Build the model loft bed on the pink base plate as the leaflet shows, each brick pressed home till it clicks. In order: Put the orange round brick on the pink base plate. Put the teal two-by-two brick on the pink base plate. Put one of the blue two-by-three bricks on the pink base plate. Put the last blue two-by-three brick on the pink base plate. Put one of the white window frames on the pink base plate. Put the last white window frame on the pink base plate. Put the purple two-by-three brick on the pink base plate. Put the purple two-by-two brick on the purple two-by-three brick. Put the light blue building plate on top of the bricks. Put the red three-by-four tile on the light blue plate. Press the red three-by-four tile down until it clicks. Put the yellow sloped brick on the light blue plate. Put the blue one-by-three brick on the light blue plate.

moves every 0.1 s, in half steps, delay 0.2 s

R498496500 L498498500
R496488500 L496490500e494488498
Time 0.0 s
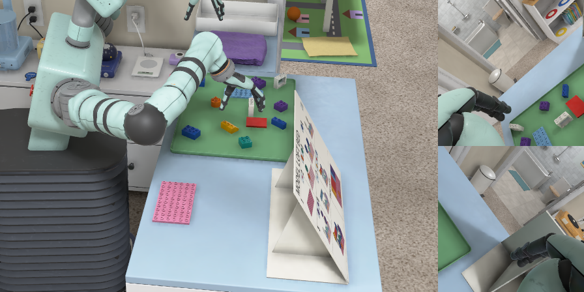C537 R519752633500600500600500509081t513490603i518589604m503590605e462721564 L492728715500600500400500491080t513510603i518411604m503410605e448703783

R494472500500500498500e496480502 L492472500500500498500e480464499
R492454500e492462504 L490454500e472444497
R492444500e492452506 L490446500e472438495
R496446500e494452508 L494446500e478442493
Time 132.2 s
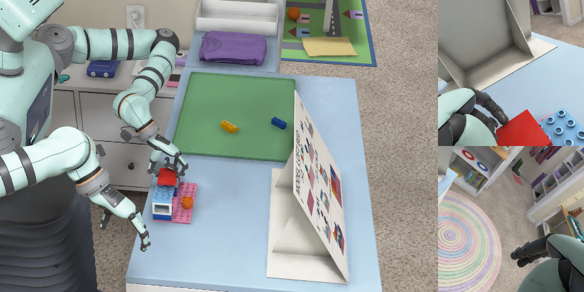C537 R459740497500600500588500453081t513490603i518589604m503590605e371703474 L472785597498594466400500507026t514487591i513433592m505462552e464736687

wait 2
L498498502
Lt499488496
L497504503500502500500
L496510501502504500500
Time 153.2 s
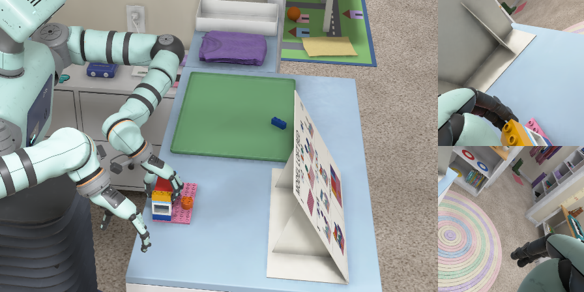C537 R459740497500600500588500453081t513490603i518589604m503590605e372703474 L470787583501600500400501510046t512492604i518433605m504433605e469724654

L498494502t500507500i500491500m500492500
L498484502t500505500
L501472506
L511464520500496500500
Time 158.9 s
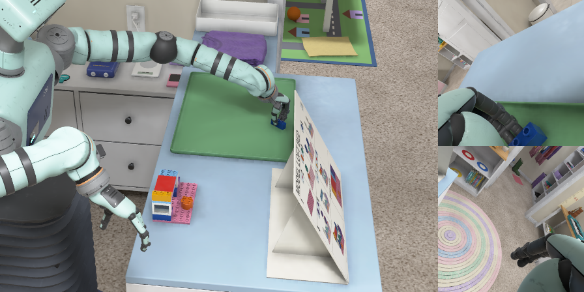C537 R459740497500600500588500453081t513490603i518589604m503590605e371703474 L552802692500600500431500427012t513475605i518450606m504450606e463739688

Lt502482494i499510496m500504497
Lt502478492i499513495m500507497
L496490499
L493478497500502500500t502479492i499514494m500508497
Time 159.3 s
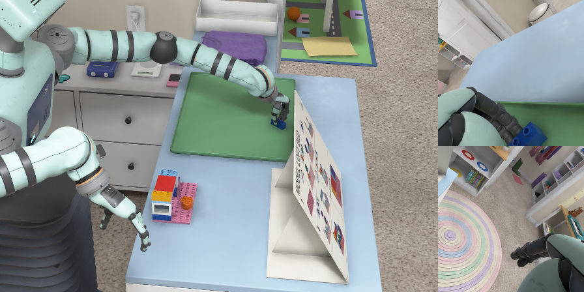C537 R459740497500600500588500453081t513490603i518589604m503590605e371703474 L552802692500600500431500427011t513474605i518450606m504450605e463739688

L485458489500512500500e490468529
L471436474500524500500e479450554
L453424457498538500500
L440424442498550500500
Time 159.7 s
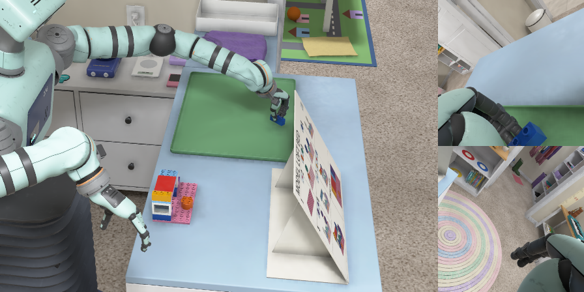C537 R459740497500600500588500453081t513490603i518589604m503590605e371703474 L550796690500600501427501432010t513473605i517451605m503450605e462735692

L433436433498558502500
L431460432498562502500
L431478430498562502500
L431490430498562502500
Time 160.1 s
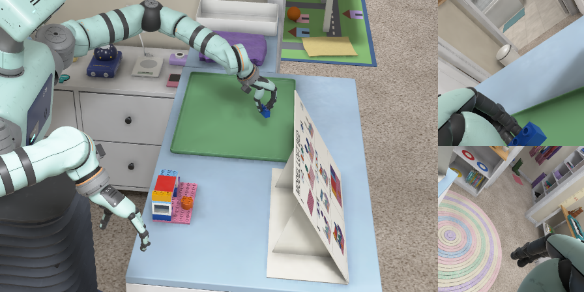C537 R458740497500600500588500453081t513490603i518589604m503590605e371703474 L535781675501600501405501470010t513473605i517451605m503450605e451723710

L430496428498562502500
L430498428498562502500
L431498430498562502500e490494509
L431498430498564502500
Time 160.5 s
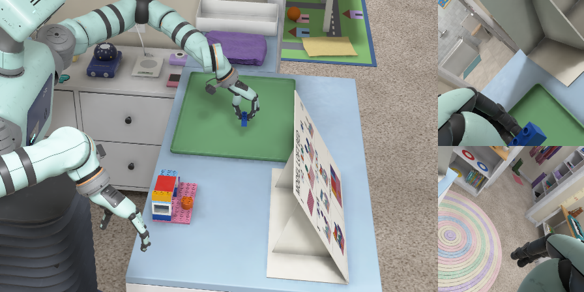C537 R459740497500600500588500453081t513490603i518589604m503590605e371703474 L520780660501600501401501516010t513473605i517451605m503450605e445722716

L430498428498564500500
L430498428498562500500
L431498430498562502500
L431498430498562502500
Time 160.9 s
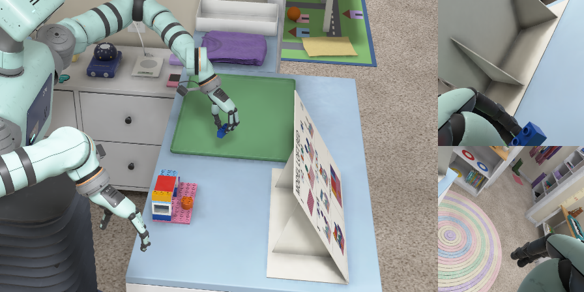C537 R459740497500600500588500453081t513490603i518589604m503590605e371703474 L505780644501600501420500560010t513473605i517451605m503450605e444721718

L430498428498562502500
L430498428498564500500
L433498429498562500500
L435498433500558502500
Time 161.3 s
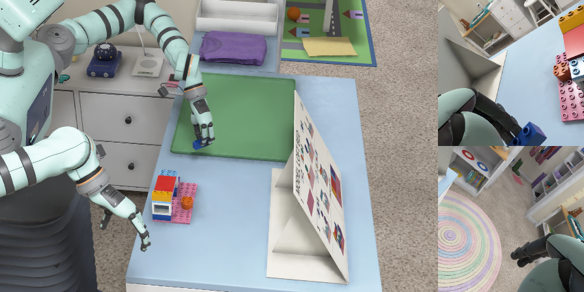C537 R459740497500600500588500453081t513490603i518589604m503590605e371703474 L492780631501600501450500587010t513473605i517451605m503450605e446722716

L442496442500552502500
L450496450498544500500
L460498460498536500500
L469498470498528500500
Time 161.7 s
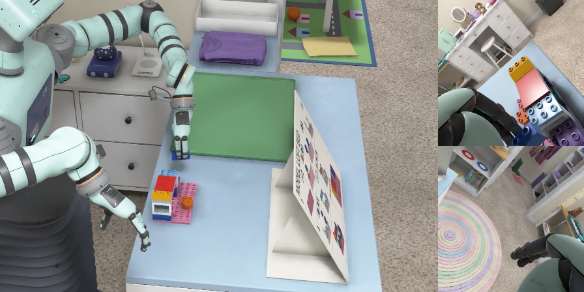C537 R459740497500600500588500453081t513490603i518589604m503590605e371703474 L478780617501600501490499599010t513473605i517451605m503450605e452726709

L479498480500518500500
L487502489500510500500
L493504495
hold
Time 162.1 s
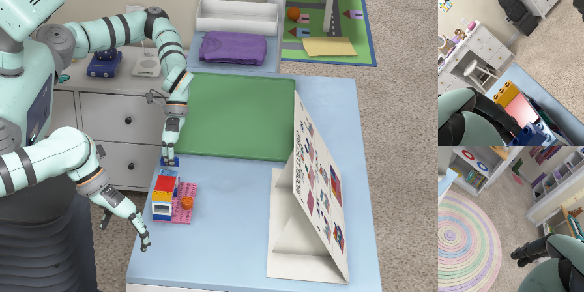C537 R459740497500600500588500453081t513490603i518589604m503590605e371703474 L473780611501600500509500600010t513473605i517451605m503451605e456728704

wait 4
L498498502
hold
hold
L498502500498504500500
L498508500498506502500
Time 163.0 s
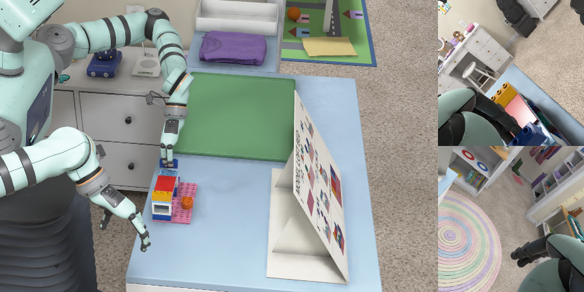C537 R459740497500600500588500453081t513490603i518589604m503590605e371703474 L472781611501600500509500600010t513473605i517451605m503451605e457729703

L498510500t501479492
L498508500498502500500
L496506501
L496504501
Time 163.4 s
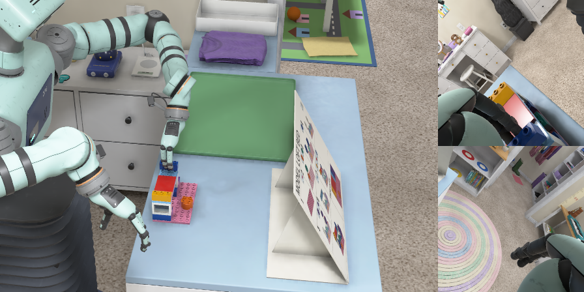C537 R459740497500600500588500453081t513490603i518589604m503590605e371703474 L472783611500600499512501599010t512473605i517451605m503450605e457730703

L498504502
L498504502
hold
L498502502
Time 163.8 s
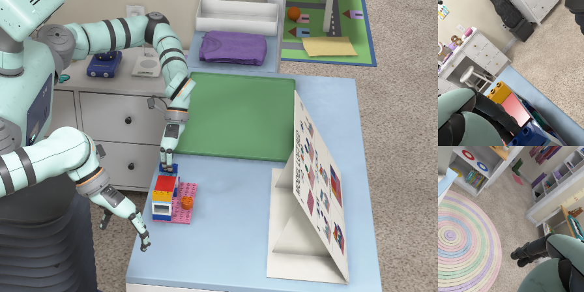C537 R459740497500600500588500453081t513490603i518589604m503590605e371703474 L472784610499600499512502599010t512473605i517451605m503450606e457732703

hold
hold
L498498500502498498500t502477491i499515494m500509496
L496496501501494496500t502476490i499516494e502490498
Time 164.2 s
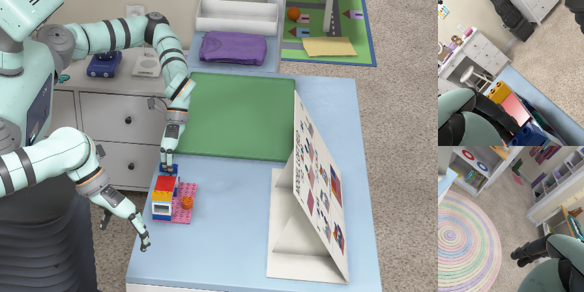C537 R459740497500600500588500453081t513490603i518589604m503590605e371703474 L472785610499600498512502599010t512473605i517451605m503450605e457732703

hold
L498498500t503476490i501516493
L498500502
L498502502
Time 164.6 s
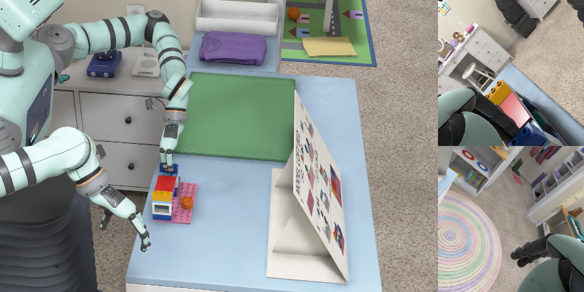C537 R459740497500600500588500453081t513490603i518589604m503590605e371703474 L472785610501600499510501600010t511473604i515451605m502450605e457730703

L498508502502500500500
L498514502
L498518502
L498518502
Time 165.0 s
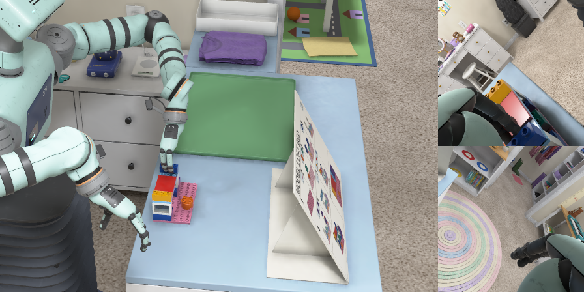C537 R459740497500600500588500453081t513490603i518589604m503590605e371703474 L472785610502600499510500600009t512473604i517451605m502450605e457731703

hold
hold
hold
L498510502500500500500t502487496i500508497m501504498
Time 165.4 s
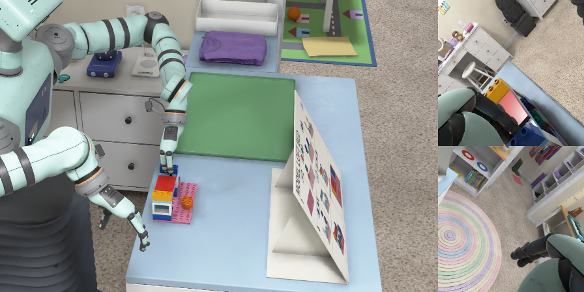C537 R458740497500600500588500453081t513490603i518589604m503590605e372703474 L472786610502600499510500600009t511474604i517452605m503451605e457731703

L498506502t500499500i500500501m500500501
L498504502t500501500i500499500m500499500
L498500502t500501500i500498500m500498500
Lt500502499i500498499m500498499
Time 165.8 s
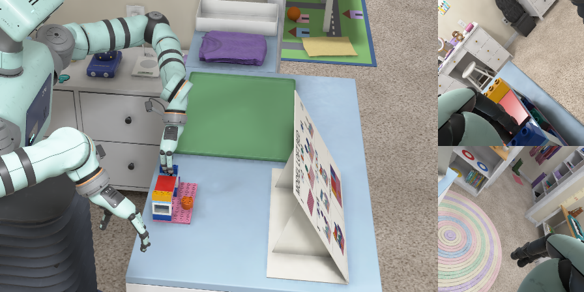C537 R459740497500600500588500453081t513490603i518589604m503590605e372703474 L472786610502600500510500600012t511475605i517450606m503450605e457731703

L497496503t500502500i500497500m500497500
Lt500508500i500491500m500491500
L496492501t501506500i500491500
L496482501500498500500t501504500
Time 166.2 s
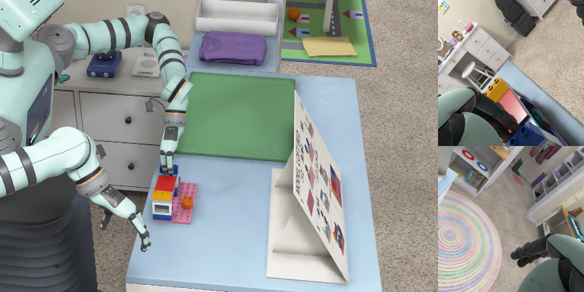C537 R459740497500600500588500453081t513490603i518589604m503590605e371703474 L472786610502600500510500600017t511477604i517448605m503448605e457731703

L493468504500494500500
L480444513500480500500m501499500
L468424522500466502500
L461416525500458502500
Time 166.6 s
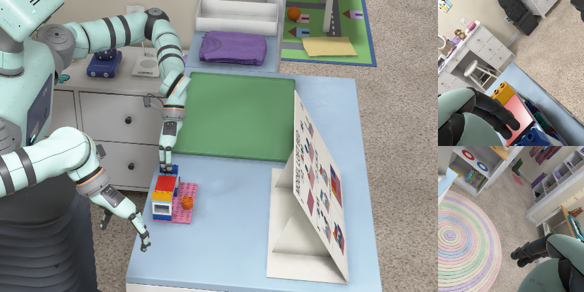C537 R459740497500600500588500453081t513490603i518589604m503590605e371703474 L470779611502600500502500600030t512482604i517440605m503440605e455726705

L459420526500456502500
L464440523498462502500
L471466517498470502500
L482484512500480502500
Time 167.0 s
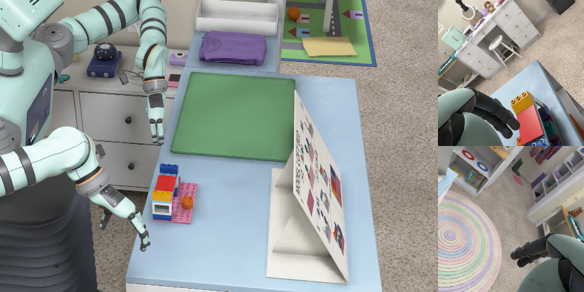C537 R458740497500600500588500453081t513490603i518589604m503590605e371703474 L463764616502600500474500597030t512482604i517440605m504440605e450715711

L489494507500488502500
L493498504500494502500
hold
hold
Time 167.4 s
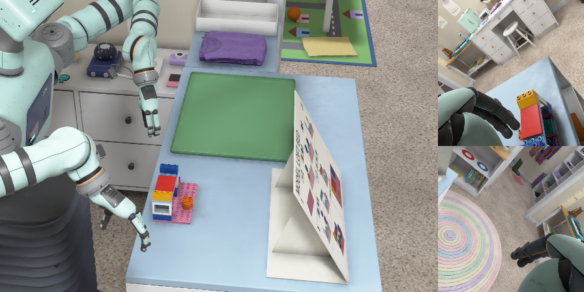C537 R459740497500600500588500453081t513490603i518589604m503590605e372703474 L460761618500600500461500592030t512482604i517440605m504440605e446710713

hold
hold
hold
hold
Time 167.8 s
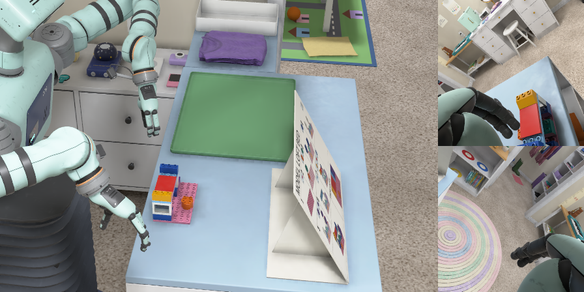C537 R459740497500600500588500453081t513490603i518589604m503590605e371703474 L459761618500600500461500592030t512482604i517440605m504440605e446710713

hold
hold
hold
hold
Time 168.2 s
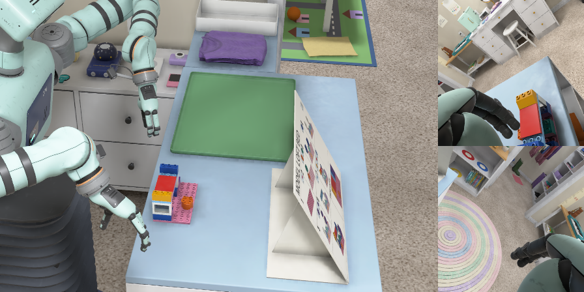C537 R459740497500600500588500453081t513490603i518589604m503590605e371703474 L460761618500600500461500592030t512482604i517440605m504440605e446710713

done
